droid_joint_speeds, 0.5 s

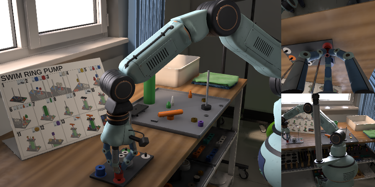R joints -42 40 74 -13 58 7, 440 387 58, 3 -5 -100, 75 66 -1, 8, tips 0 -13 145, 8 5 145, -11 6 145. Torso joints 144. Base. Camera 119 1156 565, 30 -90 -32, -95 -31 0

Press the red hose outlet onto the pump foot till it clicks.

[0.01, 0.02, 0.01, 0.00, -0.03, 0.00, 1.00, 0.000, 0.000, 0.000, 0.000, 0.000, 0.000, 0.000, 0.000, 0.000, 0.000, 0.000, 0.000, 0.000]
